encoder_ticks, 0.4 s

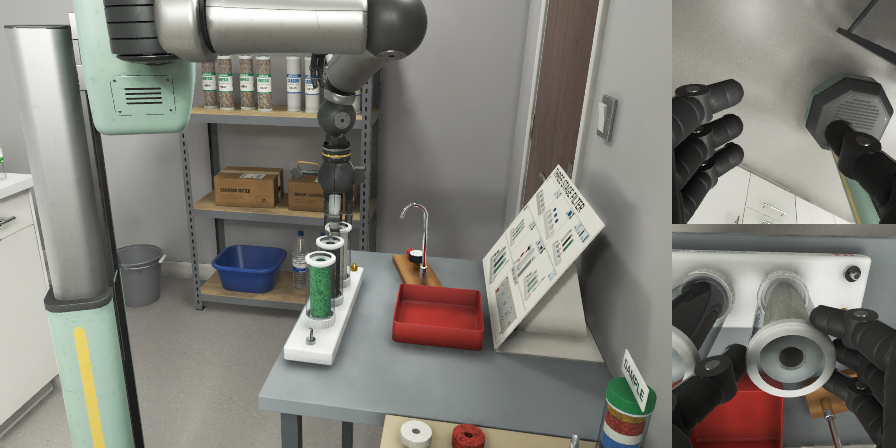R joints 92 21 -111 116 -68 -9 114, 403 -50 1020, 2 4 -100, 34 94 4, 49, tips 0 -30 144, 23 24 145, 0 37 147, -23 30 147. L joints 139 55 -147 75 -83 29 -165, 523 549 1253, 1 -1 -100, 11 -99 1, 52, tips 0 36 145, 23 -33 147, 0 -34 146, -23 -34 146. Torso joints 911. Base. Camera 125 -1115 1429, 24 91 -34, 97 -25 0
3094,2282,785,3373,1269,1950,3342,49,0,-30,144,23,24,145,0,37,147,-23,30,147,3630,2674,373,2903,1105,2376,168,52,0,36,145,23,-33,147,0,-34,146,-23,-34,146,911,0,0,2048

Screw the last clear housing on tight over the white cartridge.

3073,2287,807,3376,1242,1930,3566,34,0,-5,135,23,16,144,0,16,143,-23,14,143,3631,2673,373,2904,1103,2377,169,52,0,36,145,23,-34,147,0,-34,146,-23,-33,147,911,0,0,2048
